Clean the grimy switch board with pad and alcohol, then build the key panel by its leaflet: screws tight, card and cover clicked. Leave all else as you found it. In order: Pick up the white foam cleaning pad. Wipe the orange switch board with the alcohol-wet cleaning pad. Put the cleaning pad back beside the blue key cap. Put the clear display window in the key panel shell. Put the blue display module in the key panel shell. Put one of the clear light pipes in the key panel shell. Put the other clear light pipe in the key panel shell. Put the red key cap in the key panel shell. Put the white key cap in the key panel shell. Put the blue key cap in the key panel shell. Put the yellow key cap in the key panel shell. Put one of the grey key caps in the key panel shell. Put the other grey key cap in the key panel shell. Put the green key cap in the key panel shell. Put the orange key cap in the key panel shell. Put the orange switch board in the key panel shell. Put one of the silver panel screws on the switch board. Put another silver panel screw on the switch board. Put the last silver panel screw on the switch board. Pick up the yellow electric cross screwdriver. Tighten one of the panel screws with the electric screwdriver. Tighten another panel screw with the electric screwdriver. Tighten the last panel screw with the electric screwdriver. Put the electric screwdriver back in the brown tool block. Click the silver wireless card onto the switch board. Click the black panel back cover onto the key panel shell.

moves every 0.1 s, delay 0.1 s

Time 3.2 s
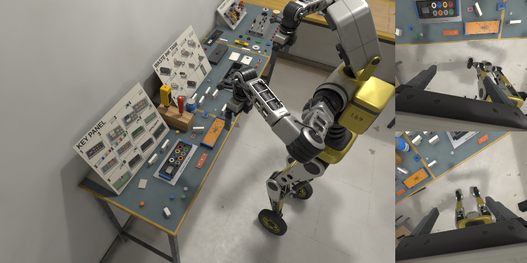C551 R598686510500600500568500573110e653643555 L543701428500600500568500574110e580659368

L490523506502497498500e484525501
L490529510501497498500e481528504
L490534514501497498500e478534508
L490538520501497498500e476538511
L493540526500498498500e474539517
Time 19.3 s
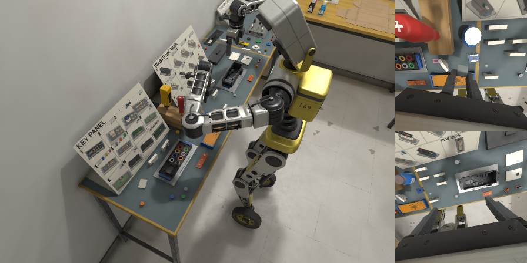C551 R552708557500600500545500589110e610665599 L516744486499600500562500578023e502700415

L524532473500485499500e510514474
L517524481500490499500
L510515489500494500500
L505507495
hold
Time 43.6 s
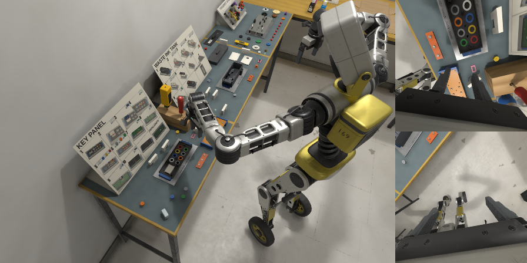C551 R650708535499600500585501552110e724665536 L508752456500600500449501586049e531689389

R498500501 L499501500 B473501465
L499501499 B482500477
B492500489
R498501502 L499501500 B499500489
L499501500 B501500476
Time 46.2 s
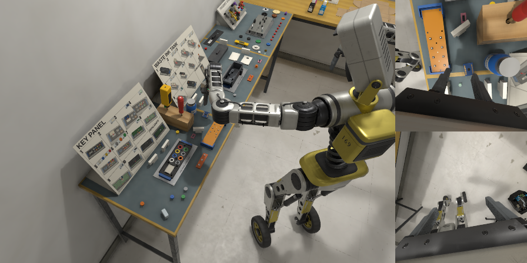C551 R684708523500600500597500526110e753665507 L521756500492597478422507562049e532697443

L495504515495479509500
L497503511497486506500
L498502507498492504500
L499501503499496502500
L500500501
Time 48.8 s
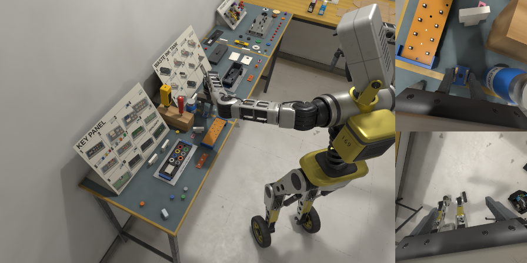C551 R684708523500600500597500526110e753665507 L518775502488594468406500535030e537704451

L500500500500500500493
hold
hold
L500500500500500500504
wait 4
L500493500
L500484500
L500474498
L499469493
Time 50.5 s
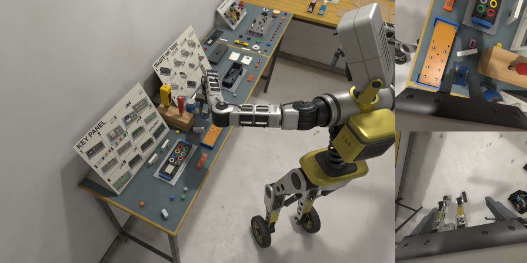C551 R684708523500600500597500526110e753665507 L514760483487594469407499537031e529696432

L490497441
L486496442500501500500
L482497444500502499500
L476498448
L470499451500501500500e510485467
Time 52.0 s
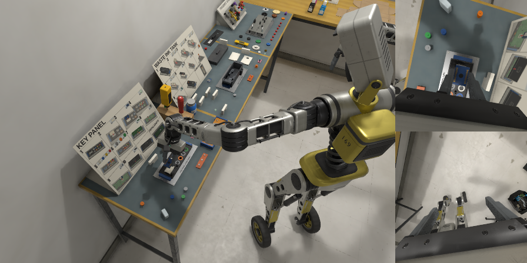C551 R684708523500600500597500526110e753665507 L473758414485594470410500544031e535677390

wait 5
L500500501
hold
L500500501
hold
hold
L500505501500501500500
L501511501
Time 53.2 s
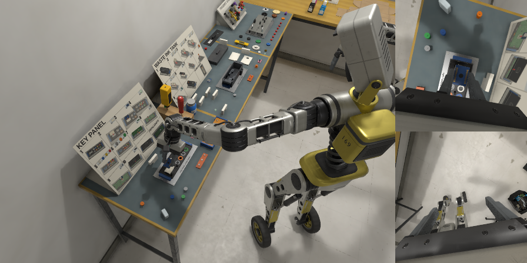C551 R684708523500600500597500526110e753665507 L473758414485594469410500544031e534677390

L501518501
L500521501
L500519501
L500514500
L500510500
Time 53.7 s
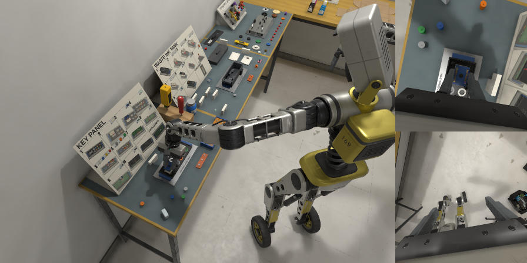C551 R684708523500600500597500526110e753665507 L473767415485594470411500545031e533680394

L500507500
L500504500
L500504500
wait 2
L500499500
L500493500
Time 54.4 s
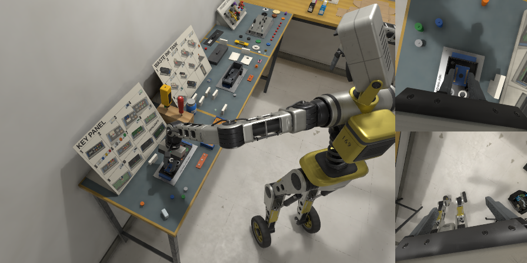C551 R684708523500600500597500526110e753665507 L474769414484594470411499545031e532680395

L500485500
L500479500
L500482500
L500489500
hold
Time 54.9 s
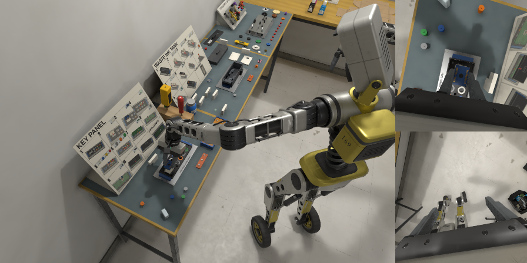C551 R684708523500600500597500526110e753665507 L474762414484594470411500545031e534678392

L500498500
hold
L500500500
hold
hold
L500504500
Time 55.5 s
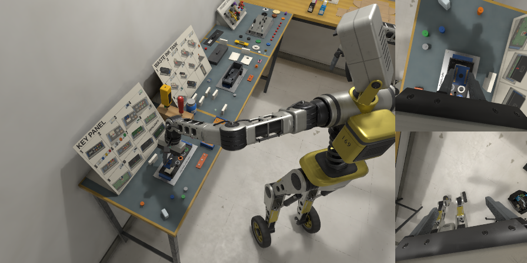C551 R684708523500600500597500526110e753665507 L474760414484594470411500545031e534678392

L500509500
L500512499
L500512499
L500511499
L500509500
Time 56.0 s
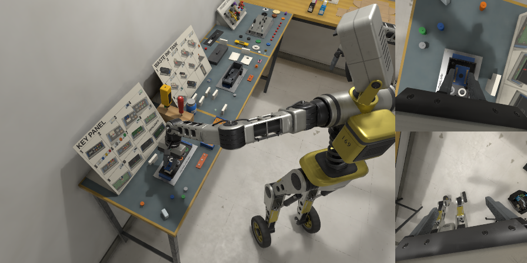C551 R684708523500600500597500526110e753665507 L474766414485594470411500545031e533679393

L500507500
L500506500
L500506500
L500505500
hold
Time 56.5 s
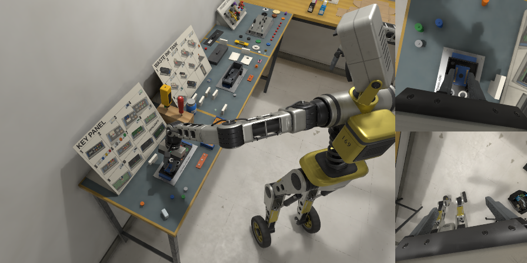C551 R684708523500600500597500526110e753665507 L474769414484594470411500545031e532680395

hold
L500501500500500500510
L500501500500500500504
L500500500
hold
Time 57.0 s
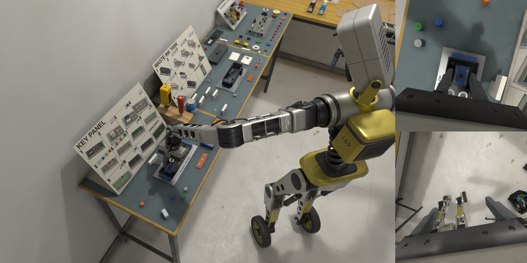C551 R684708523500600500597500526110e753665507 L474770414484594469411500545035e532680395

L500498500
L500493500
L500486501e504498491
L502479505501503499500
L506476511501509497500
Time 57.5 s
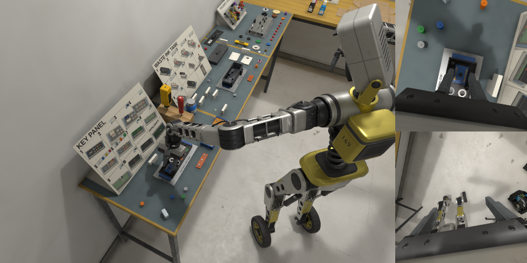C551 R684708523500600500597500526110e753665507 L474764415484594471412500547035e533679392

L511483521501519494500
L516493532502528491493
L519498537502532489500
L520499537502532489494
L520499537503533489500
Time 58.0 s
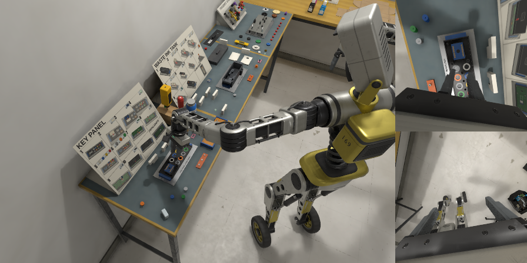C551 R684708523500600500597500526110e753665507 L483759431488597480446510583027e534679392

L520498537503533489500
L520498538503533491500
L520499540505533492500
L521499539505534493500
L521499539505533494500
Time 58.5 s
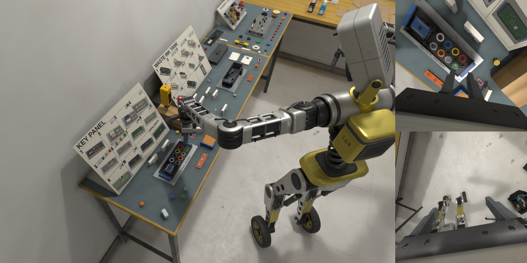C551 R684708523500600500597500526110e753665507 L494758452495600493508507599027e532681397

L523500542505531495500
L524500546505528496500
L525500547503517498500
L525500547
L526500549
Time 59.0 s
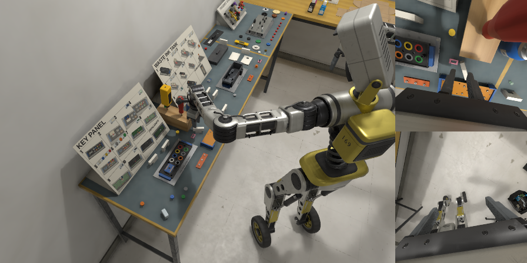C551 R684708523500600500597500526110e753665507 L506758474500600500545500589027e529685406

L527500552
L528500553e499511545
L528500553
L528499553
L527500549
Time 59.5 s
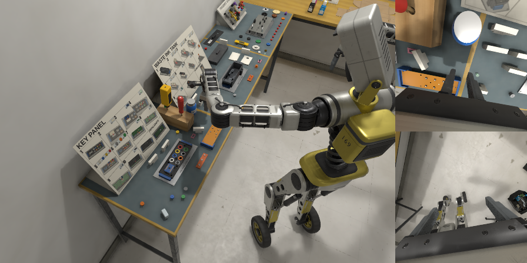C551 R684708523500600500597500526110e753665507 L523758505500600500545500589027e529693434

L516500531
L505500511
hold
hold
hold
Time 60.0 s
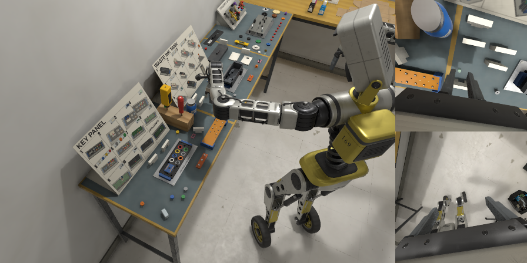C551 R684708523500600500597500526110e753665507 L527758513500600500545500589027e531695442

L505505497
L510510494
L511519494
L510526495
L506527497500501499500
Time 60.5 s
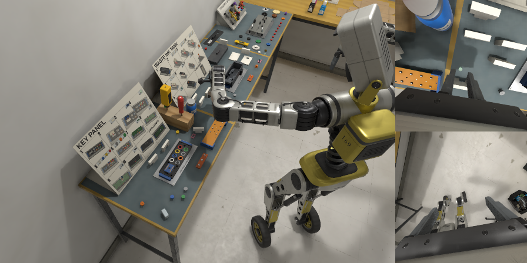C551 R684708523500600500597500526110e753665507 L532766511500600500545500589027e531697440

L502523499
L500518500
L500512500
L500506500
L500502500
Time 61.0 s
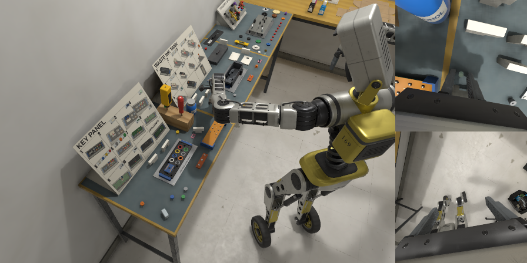C551 R684708523500600500597500526110e753665507 L532774511501600500546500589027e532700441

hold
L500500500500500500493
hold
L500499500500500500493
hold
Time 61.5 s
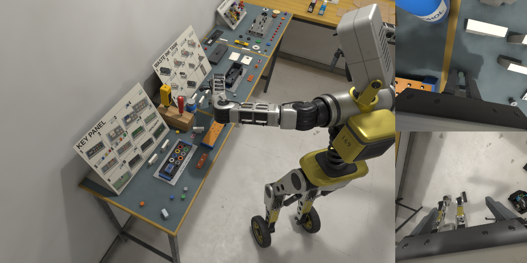C551 R684708523500600500597500526110e753665507 L532774511501600500546500589013e532701441

L500500500500500500495
hold
L500500500500500500497
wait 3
L500493500
L500485500
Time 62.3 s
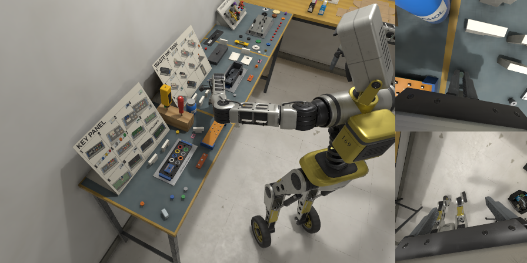C551 R684708523500600500597500526110e753665507 L532774511501600500546500589009e532700441

L499474498
L496469494
L487475480
L478485465500500500500
L472493455
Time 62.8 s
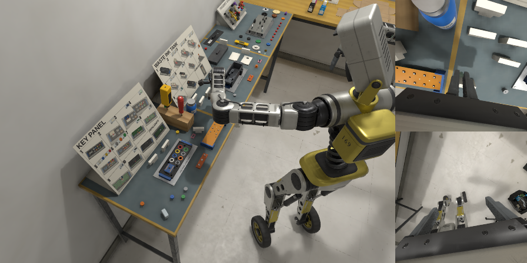C551 R684708523500600500597500526110e753665507 L528761505500600500546500589009e529695431

L470497451
L468499450
L468499449
L468499449
L468498449
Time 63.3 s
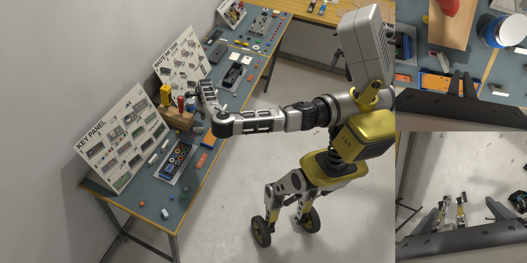C551 R684708523500600500597500526110e753665507 L511760478500600501546499589009e529687408

L468498449
L468498450
L468499450e508491476
L469499450e508494479
L473499456
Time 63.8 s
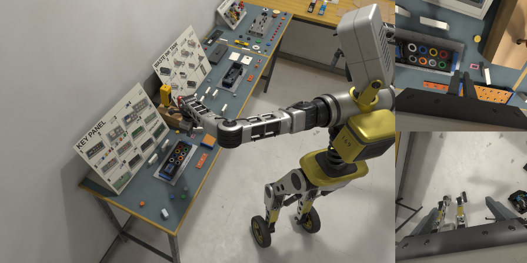C551 R684708523500600500597500526110e753665507 L493759450501600501546499589009e533680393

L477499463
L484499474
L490499484
L495500493
hold
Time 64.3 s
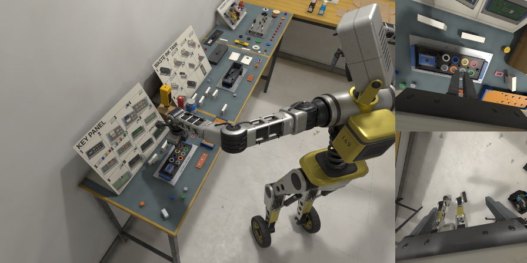C551 R684708523500600500597500526110e753665507 L484758435500600501545499589009e534679390

hold
hold
hold
L501505500
L501512499
L501518499
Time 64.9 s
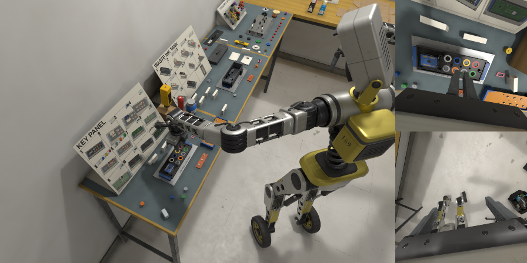C551 R684708523500600500597500526110e753665507 L484759435500600500546500589009e534679390

L501522499
L501520500
L500515500
L500511500
L500508500
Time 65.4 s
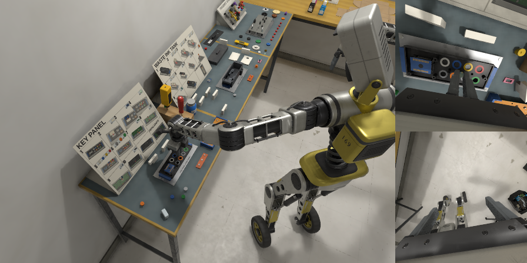C551 R684708523500600500597500526110e753665507 L484769435500600500545500589009e533680394

hold
hold
hold
L500501500500500500510
L500501500500500500506
hold
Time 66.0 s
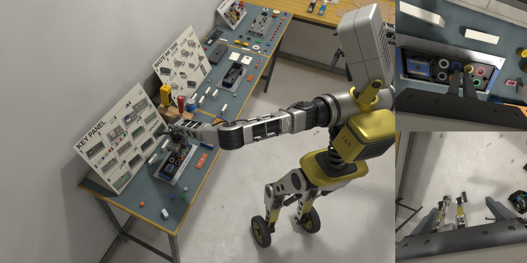C551 R684708523500600500597500526110e753665507 L484771435500600500545500589019e533681394

hold
L500495500
L500487500
L500475500
L500461500
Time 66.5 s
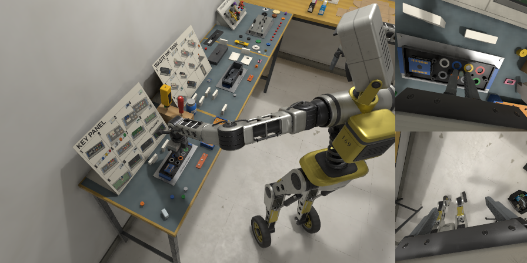C551 R684708523500600500597500526110e753665507 L484769435500600500546500589015e533680393

L500452500
L500450500
L500458500
L500471500e502500496
L500485500e501504497
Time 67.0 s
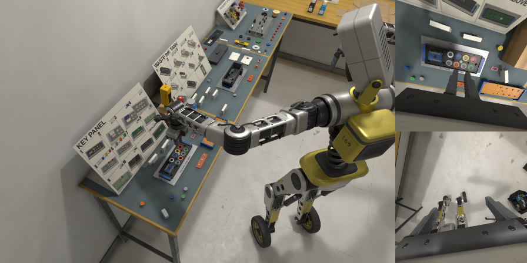C551 R684708523500600500597500526110e753665507 L484744435500600501545500589015e537676386

L500494500e499503500
Le499500501
hold
hold
L501501502
L505504509500501499500
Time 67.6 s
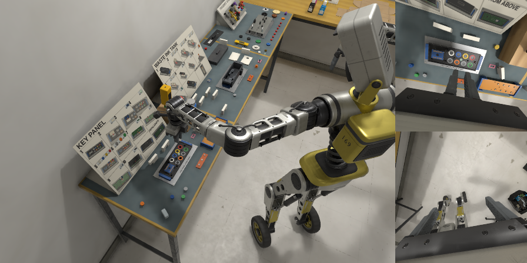C551 R684708523500600500597500526110e753665507 L484741435500600500545500589015e537677386

L512508522499504498500
L522513536499507497500
L533516549499509496500
L544517558499511496500
L555516564498514496500
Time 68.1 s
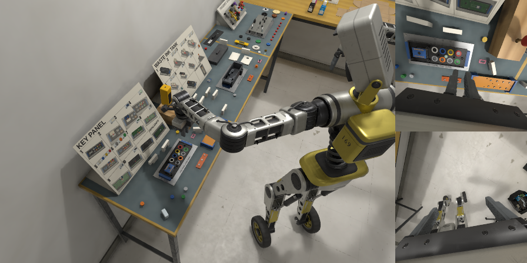C551 R684708523500600500597500526110e753665507 L496747453505600499555498583015e532681396

L565514567498516497500
L575511565499517498500
Re500501500 L582506558500518499500e494514547
L585502549501518500500e497510549
L583497540502518501500e500506548
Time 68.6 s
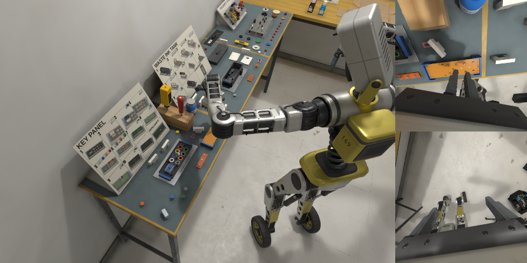C551 R684708523500600500597500526110e753665507 L531753484508599494576498565015e528688415

L581496528502518501500e504505548
L574493519503517502500e506504543
L565493511503515502500e508503539
L554493504503512502500e509502533
L542494501503510502500e508500526
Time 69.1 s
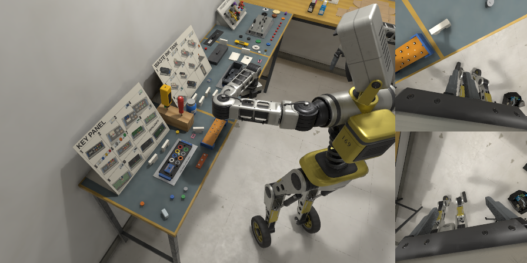C551 R684708523500600500597500526110e753665507 L576750498502600497594500535015e531691444

L530496499503507501500e506498518
L517498499502504500500
L507499499
hold
hold
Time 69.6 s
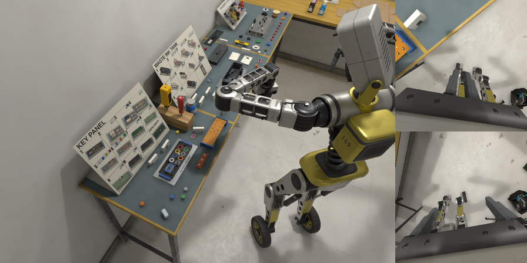C551 R684708523500600500597500526110e753665507 L587748497500600500596500526015e533691449

hold
B503500499
B510500496
B518500492
B527500488
B535499485
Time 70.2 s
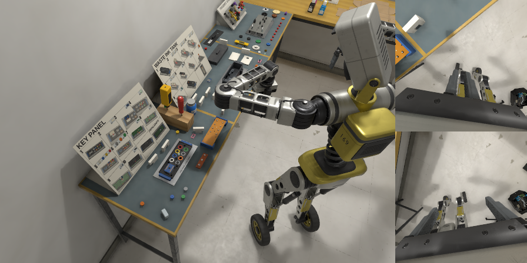C551 R684708526500600500597500525110e753665510 L587748502500600500597500525015e533691455

B542499482
B548499480
B554499477
L500500501 B559499475
B563499473
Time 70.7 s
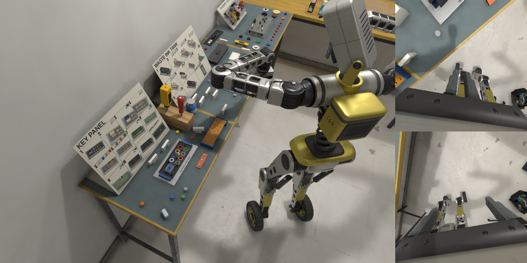C551 R686708548500600500598500518110e754665526 L588748530500600500598500518015e530691487

B566498471
L500500501500501500500 B568498470
R501500500 B569498470
B570498470
B570498470
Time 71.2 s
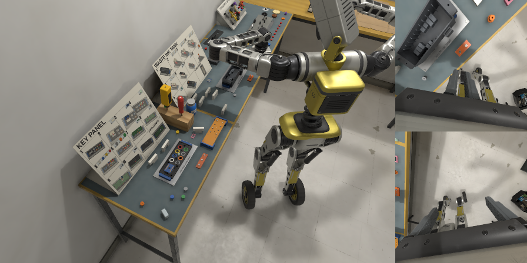C551 R693708583500600500600500506110e758665556 L593748577500600500600500505015e531691547

B568498471
B565498472
L500500499 B561498473
B557499475
B552499478
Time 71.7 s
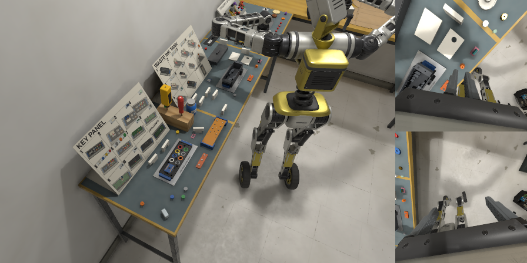C551 R701708611500600500600500496110e763665575 L602748615500600500600500496015e536691585

B546499480
B539499483
R500500499 B531500486
B524500490
B516500493
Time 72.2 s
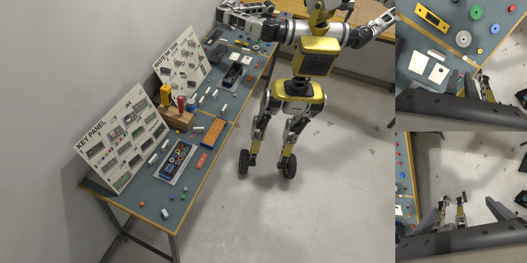C551 R710708632500600500599500488110e768665592 L611748643500600500599500488015e543691620

B507500497
B501500503
B500500512
B500500524
R499500502 L499501500 B500500535
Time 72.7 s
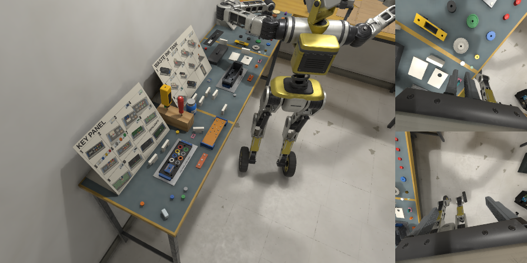C551 R709708635500600500599500490110e767665597 L609748645500600500599500490015e541691618

L499500499500499500500 B500500545
L499500499 B501500554
B501500562
B500500568
R499500500 B500500572
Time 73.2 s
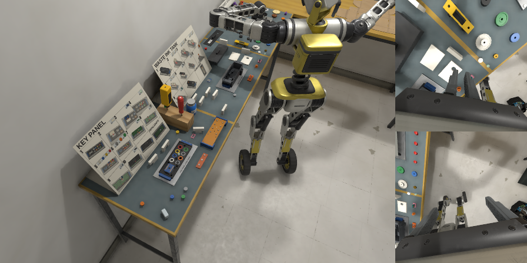C551 R693708644500600500600500507110e758665615 L594748637500600500600500508015e532691600

B500500576
B500500578
L499500500 B500500578
B500500576
B500500573
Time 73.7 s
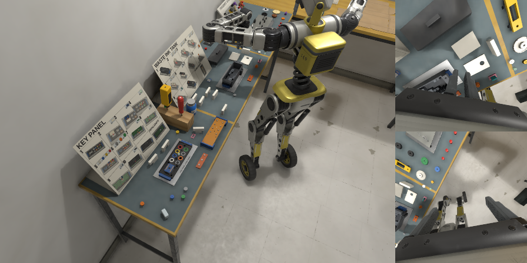C551 R662708653500600500593500538110e730665648 L569748615500600500592500538015e522691556

B500500568
B500500562
L501500500 B500500554
R501500500 B500500544
B500500534
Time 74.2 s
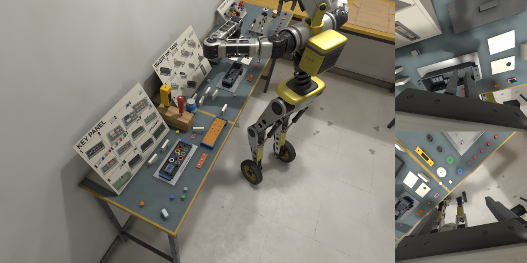C551 R639708653500600500582500557110e710665662 L557748596500600500582500558015e523691532

L500500501 B500500524
L500500501 B500500513
R501500501
L501500501
hold
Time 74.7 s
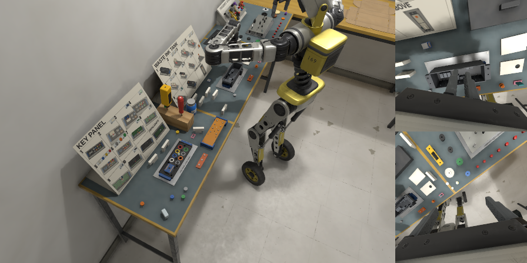C551 R631708652500600500577500563110e701665666 L554748589500600500577500564015e525691523

hold
hold
R504500507 L507501505501502500511
R508500515 L515502511502504501500
R515501528 L528504520504507502500
